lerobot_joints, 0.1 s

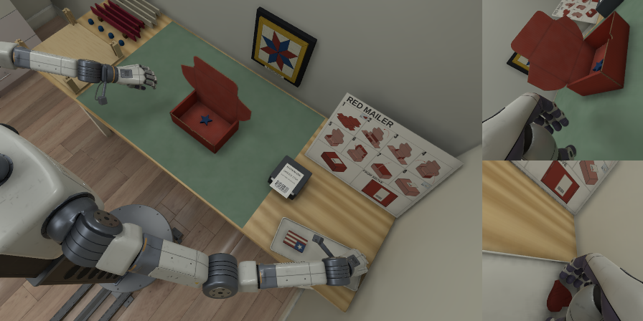R joints 26 51 27 45 32 -57 -30, 462 -810 820, -9 -19 -98, 91 -43 0, 62, tips 15 9 124, 21 85 125, 4 85 125, -12 85 122, -28 87 110. L joints 67 63 -88 119 30 -31 31, 552 180 899, 42 -1 -91, -62 73 -30, 30, tips 15 -24 124, 21 -69 126, 4 -69 125, -12 -70 122, -27 -72 109. Torso joints 682. Base. Camera 178 -510 1837, 34 20 -92, 60 -80 5
{"right_j1.pos": 25.5, "right_j2.pos": 50.7, "right_j3.pos": 27.4, "right_j4.pos": 44.8, "right_j5.pos": 31.6, "right_j6.pos": -56.9, "right_j7.pos": -29.8, "right_grip.pos": 64, "right_thumb_x.pos": 14.9, "right_thumb_y.pos": 8.5, "right_thumb_z.pos": 124.3, "right_index_x.pos": 21.2, "right_index_y.pos": 85.4, "right_index_z.pos": 125.0, "right_middle_x.pos": 4.0, "right_middle_y.pos": 85.3, "right_middle_z.pos": 125.2, "right_ring_x.pos": -12.2, "right_ring_y.pos": 85.3, "right_ring_z.pos": 121.9, "right_little_x.pos": -27.9, "right_little_y.pos": 87.4, "right_little_z.pos": 109.6, "left_j1.pos": 67.2, "left_j2.pos": 63.2, "left_j3.pos": -88.1, "left_j4.pos": 118.5, "left_j5.pos": 29.6, "left_j6.pos": -31.4, "left_j7.pos": 31.0, "left_grip.pos": 31, "left_thumb_x.pos": 14.6, "left_thumb_y.pos": -24.2, "left_thumb_z.pos": 124.4, "left_index_x.pos": 20.8, "left_index_y.pos": -69.2, "left_index_z.pos": 125.9, "left_middle_x.pos": 4.3, "left_middle_y.pos": -69.4, "left_middle_z.pos": 125.4, "left_ring_x.pos": -12.2, "left_ring_y.pos": -69.7, "left_ring_z.pos": 121.7, "left_little_x.pos": -27.5, "left_little_y.pos": -71.6, "left_little_z.pos": 109.3, "t1.pos": 681.8, "forward.pos": 0.0, "left.pos": 0.0, "turn_left.pos": 0.0}

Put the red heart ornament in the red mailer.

{"right_j1.pos": 25.6, "right_j2.pos": 50.6, "right_j3.pos": 27.3, "right_j4.pos": 44.3, "right_j5.pos": 31.5, "right_j6.pos": -56.5, "right_j7.pos": -30.0, "right_grip.pos": 63, "right_thumb_x.pos": 14.9, "right_thumb_y.pos": 11.1, "right_thumb_z.pos": 124.3, "right_index_x.pos": 21.2, "right_index_y.pos": 82.5, "right_index_z.pos": 125.0, "right_middle_x.pos": 4.0, "right_middle_y.pos": 82.8, "right_middle_z.pos": 125.2, "right_ring_x.pos": -12.2, "right_ring_y.pos": 82.9, "right_ring_z.pos": 121.9, "right_little_x.pos": -28.0, "right_little_y.pos": 85.4, "right_little_z.pos": 109.6, "left_j1.pos": 67.2, "left_j2.pos": 63.1, "left_j3.pos": -88.1, "left_j4.pos": 118.4, "left_j5.pos": 29.6, "left_j6.pos": -31.5, "left_j7.pos": 31.0, "left_grip.pos": 31, "left_thumb_x.pos": 14.8, "left_thumb_y.pos": -24.2, "left_thumb_z.pos": 124.3, "left_index_x.pos": 20.7, "left_index_y.pos": -69.3, "left_index_z.pos": 125.8, "left_middle_x.pos": 4.3, "left_middle_y.pos": -69.4, "left_middle_z.pos": 125.3, "left_ring_x.pos": -12.2, "left_ring_y.pos": -69.7, "left_ring_z.pos": 121.7, "left_little_x.pos": -27.6, "left_little_y.pos": -71.7, "left_little_z.pos": 109.3, "t1.pos": 681.7, "forward.pos": -0.2, "left.pos": 0.0, "turn_left.pos": 0.0}
